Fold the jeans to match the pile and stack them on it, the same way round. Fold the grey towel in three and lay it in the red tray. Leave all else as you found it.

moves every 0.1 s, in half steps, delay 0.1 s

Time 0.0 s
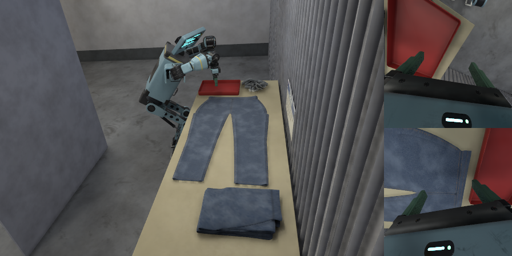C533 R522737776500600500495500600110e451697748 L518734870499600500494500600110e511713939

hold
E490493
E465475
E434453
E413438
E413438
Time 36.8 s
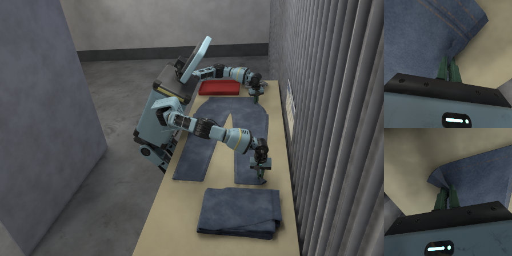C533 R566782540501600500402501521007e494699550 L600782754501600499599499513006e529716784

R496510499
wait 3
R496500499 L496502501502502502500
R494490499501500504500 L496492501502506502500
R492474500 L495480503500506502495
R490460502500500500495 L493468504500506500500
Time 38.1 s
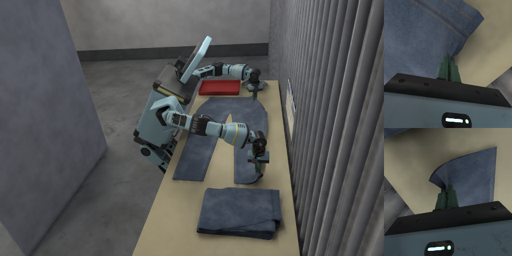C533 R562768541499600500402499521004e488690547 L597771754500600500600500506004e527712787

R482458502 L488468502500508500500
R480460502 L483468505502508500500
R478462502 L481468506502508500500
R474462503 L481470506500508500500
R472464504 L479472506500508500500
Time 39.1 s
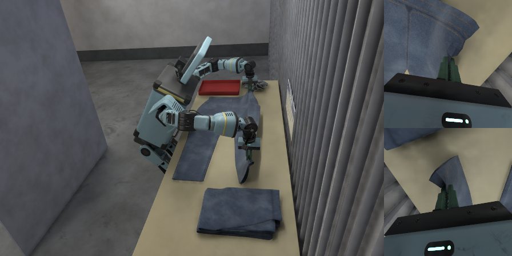C533 R550748544499600500402499521004e474680541 L587755756500600500600500493004e520707795

R472468504 L475474507500506502500
R476474503 L481478506500506500500
R484480503 L486484503
R492490502 L492492502
R498496498 L498496502
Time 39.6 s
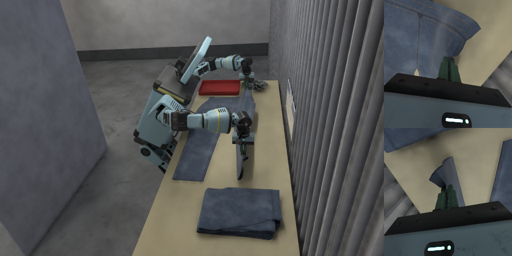C533 R543741545499600500402499521004e467677539 L581749758500600500599500488004e516705798

hold
hold
hold
hold
hold
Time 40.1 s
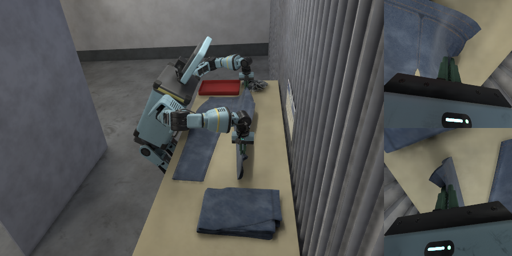C533 R543740545499600500402499521004e466677539 L581749758499600500599501488004e516705798

hold
hold
R494498501499500496500 L496498501501502496500
R486496503498500490500 L488496502500502490500
R478492502495500483500 L481492506498502482500
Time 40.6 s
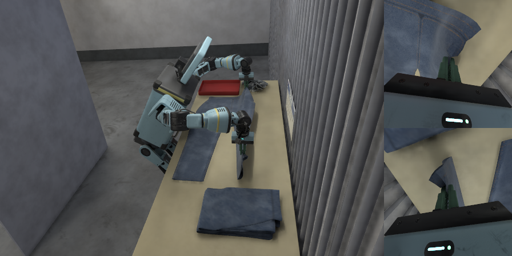C533 R542740545500600500402500521004e465677539 L581749758500600500599500488004e515705799

R473490505494500479500 L477490507498504478500
R471488508495500476500 L477488507498504478500
R473488505495500476500 L477490507495504476500
R473490505496500478500 L477490507495502476500
R471488508496500478500 L475488507497502476500
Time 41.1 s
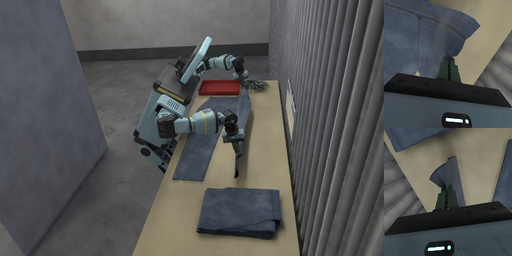C533 R535738546519598495404520521004e449682533 L575747759519598497597480485004e503706807

R471488508495500476500 L475488507497504476500
R473488505495500476500 L475488507497504476500
R473488505495500476500 L475488507495502476500
R473486507495500476500 L477486507496502478500
R471486508495500476500 L477486507498504478500
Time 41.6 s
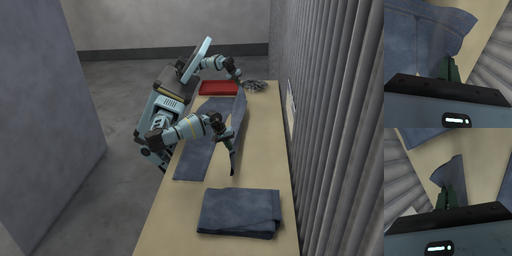C533 R527735548542590491412543519004e431702528 L567743761542591492589458484004e484708815

R471486506493500477500 L475486507497504476500
R471486506494500479500 L475486507497504476500
R473486505494502479500 L475486507497502476500
R478488504496502482500 L481490506496502480500
R482492502497500486500 L487492505497502486500
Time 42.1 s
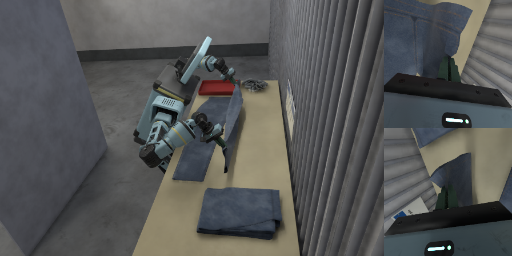C533 R519731550558580487421559517004e424721529 L561740762558581488579441483004e470710817

hold
L498498502499500496500
hold
hold
hold
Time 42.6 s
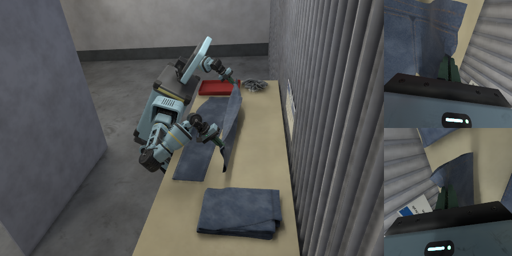C533 R517731550563577486425564516004e422728531 L559740763562577486575436483004e465710818

hold
R502500500 L502498502 B499500500
R504500499 L504498501 B498500500
R504498499 L506498501 B497500500
R505498497 L508498500 B497500500
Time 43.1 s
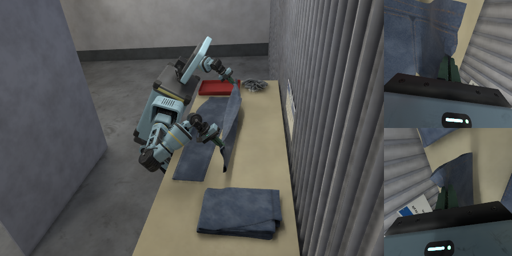C533 R517731550563577486425564516004e421727531 L559739763562577486575436483004e465710818

R509500496 L510498500 B496500500
R512500498 L512500500 B495500500
R512498498 L512500500 B494500500
R513498495 L514498499 B493500500
R515500495 L516498499 B492500500
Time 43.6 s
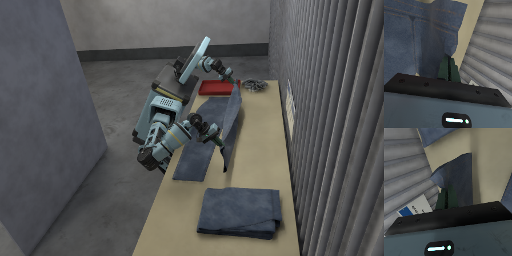C533 R517731550562577486425564516004e420724530 L559740763562577486575436483004e465710818

R518500496 L518498498 B491500500
R520498496 L520498498 B490500500
R522498496 L522498498 B489500500
R522500496 L522500498 B489500500
R521500494 L524500495 B488500500
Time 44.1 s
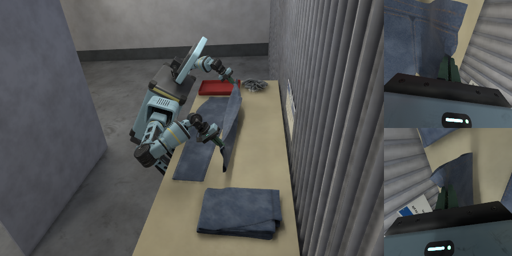C533 R517731551562577486425564516004e416716530 L559739763562577486575436483004e465709819

R525500493 L525498495 B488500500
R525500495 L526498497 B487500500
R527500495 L528498496 B486500500
R527500493 L528498496 B486500500
R529500492500500500500 L528498496 B485500500
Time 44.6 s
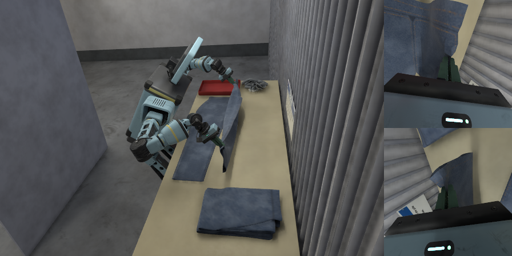C533 R517731551562577486425564516004e412706531 L559739763562577486575436483004e465709819

R531500492 L532500496 B485500500
R529500492 L532498496 B485500500
R531500492 L532498496 B484500500
R533498491 L531498494 B483500500
R533498491500500500500 L532498496e531494490 B483500500
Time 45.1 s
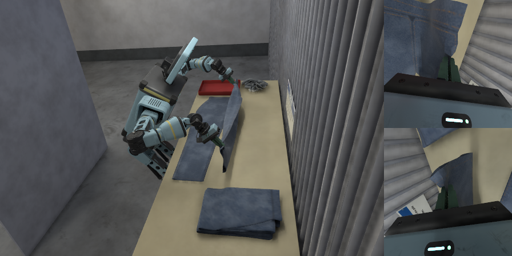C533 R517731550562577486425564516004e410697533 L560740763562577486575436483004e465709818

R533500491 L532498496e529492492 B483500500
R533502491 L534500495e529494490 B483500500
R533502491 L534500495e530498488 B483500500
R533498491 L534498495e528498488 B483500500
R533498491 L534498495e528498486 B483500500
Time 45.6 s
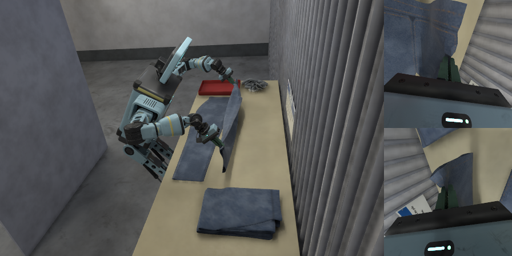C533 R517731550562577486425564516004e408687537 L559740763562577486575436483004e464707817

R535498491 L534500495e526496489 B483500500
R535500491 L531500494 B483500500
R533500491 L531498494 B484500500
R533500491 L532498496 B484500500
R533500491 L532498496 B484500500
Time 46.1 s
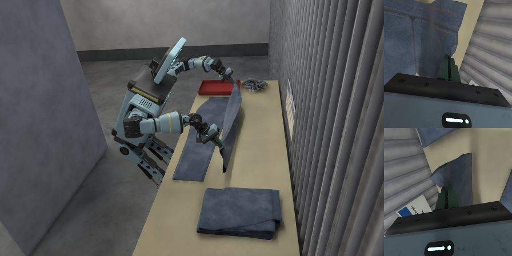C533 R517731550563577486425564516004e407680542 L559739763562577486575436483004e462707815

R531498492 L530498496 B484500500
R531498492 L530498496 B484500500
R531500492 L530498496 B485500500
R529500492 L530500496 B485500500
R529500492 L528500496 B486500500
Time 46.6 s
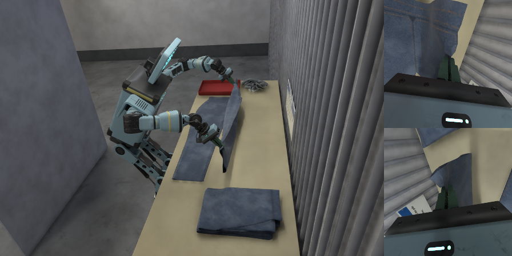C533 R517731550563577486425564516004e407678546 L559739763562577486575436483004e460706813

R527498493500502500500 L526498497 B486500500
R527498493 L526498497 B487500500
R525500493 L524498497 B488500500
R523500493 L522498498 B489500500
R523500493 L522500498 B489500500
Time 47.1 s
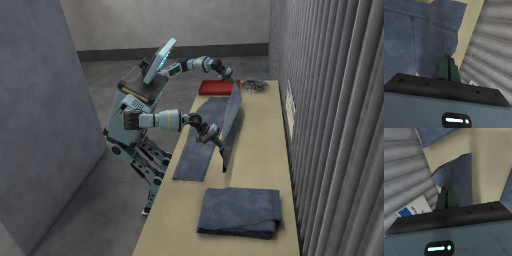C533 R517731551562577486425564516004e406677550 L559739763563577486575436483004e458706809

R521498494 L520500498 B490500500
R519498494 L518498498 B491500500
R517500495 L516498499 B491500499
R515500495 L514500499 B492500500
R513498495 L512498500 B493500500
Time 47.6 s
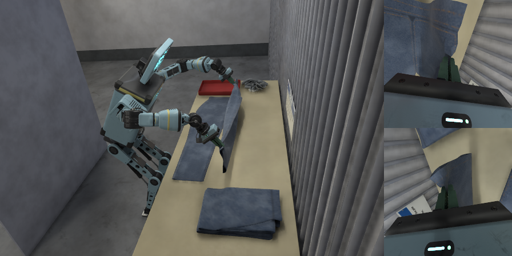C533 R517731550562577486425564516004e406677553 L559740762562577486575436483004e457706807

R513498495 L510498500 B494500500
R511500496 L511500502 B495500500
R507500496 L508500500 B496500500
R507500496 L506498501 B497500500
hold
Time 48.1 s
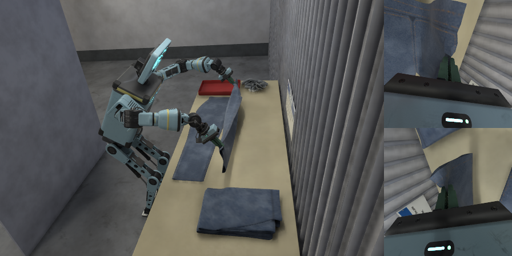C533 R517730550562577487425564516004e406677555 L559739762563577486575436483004e456706806

B499500500
R502500498 L502500502e500492500
hold
hold
hold
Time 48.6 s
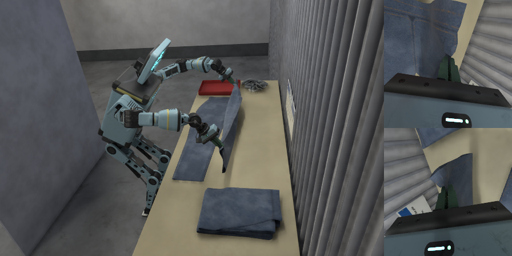C533 R517731550562577487425564516004e406677555 L559739762563577486575436483004e456706805

R500500500500500500500 L500500500500500500500
hold
hold
hold
hold
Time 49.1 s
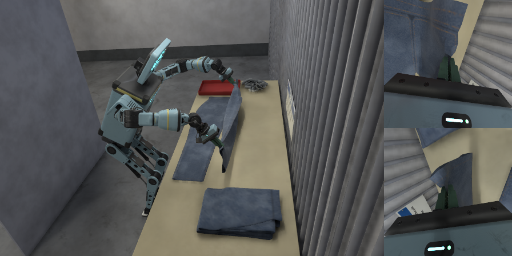C533 R517731551562577487425564516004e406677555 L560739762562577486575436483004e457706805

hold
hold
hold
hold
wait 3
R492502500500500498500 L491500504500500498500
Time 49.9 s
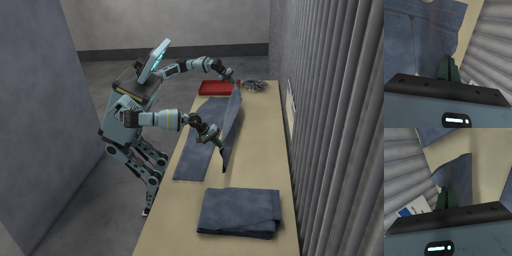C533 R517731551562577487425564516004e406677555 L560739762562577486575436483004e457706805

R482504502499500496500 L483500506499500496500
R470506504499502494500 L473498507499498494500
R465508507498502492500 L467498509500498492500
R461514508498500492500 L465502509500500492500
R461516508498500492500 L465504509498500492500
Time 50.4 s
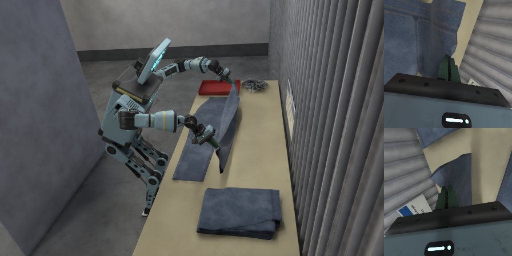C533 R511732552565574486427567516004e399678552 L555739763565574486572433484004e452706810

R462516506498500492500 L465504509498500492500
R462516506498500492500 L465504509498500492500
R463516507499500494500 L465504509499500494500
R463518507501500494500 L467504507499498494500
R465518507498500492500 L467506507498498492500
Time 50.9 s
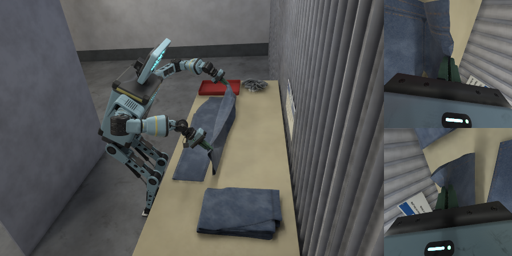C533 R501737553570570485432572514004e388682547 L545741765570570484568428485004e443708817

R465520507499500494500 L465508509498500492500
R465520509499500496500 L465510509
R465522509499502496500 L467512509499500496500
R465524507499502496500 L469516508
R467524507499500496500 L467520507500500498500
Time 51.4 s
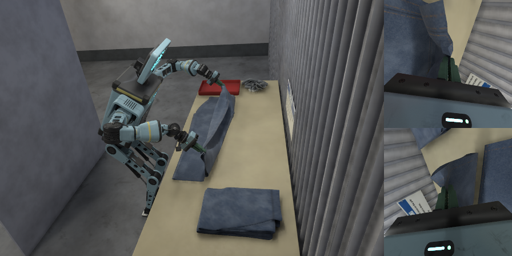C533 R490743556574566484436575514004e376692542 L536744767574566484564425486004e432710823

R467524507 L467522507499500496500
R469526506499500496500 L469524508
R469526506 L469524508499500496500
R469526506500500498500 L469526508
R469526506499500496500 L471526506499500496500
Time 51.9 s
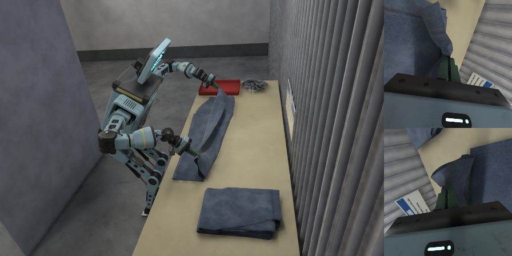C533 R481750558575564484438577513004e367704541 L528751769575564483562423487004e424711826

R469528506 L473526506
R469526506499500496500 L471526506
R469524506 L473526506500500498500
R469526508 L475526507
R469526508 L476524505
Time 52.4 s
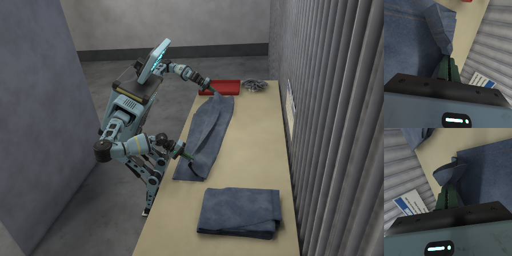C533 R473757559577562484439579513004e359716542 L521757770576562483561422487004e419711828

R469526506 L475526507
R469526506500500498500 L475528505
R469526506 L476528505
R467528507 L478528504
R469528506 L478528504
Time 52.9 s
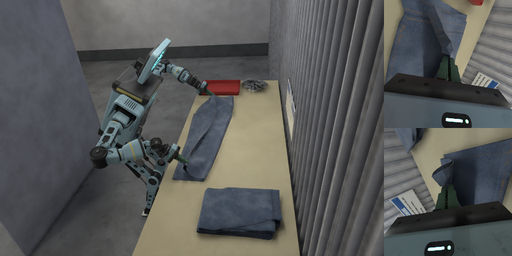C533 R465765561577562484440579513004e349728546 L514765772577562483561421487004e415710829

R471526506 L480528504
R476522505e474512513 L484522503
R482516504e482506510 L490516502
L494510501
hold
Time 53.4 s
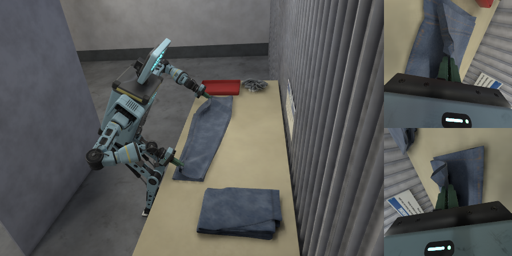C533 R457772563577562484440579513004e340735551 L510772772577562483561421487004e413710829

R500500500
hold
hold
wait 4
R498500498500502500500 L496500503
R495502497 L495502505
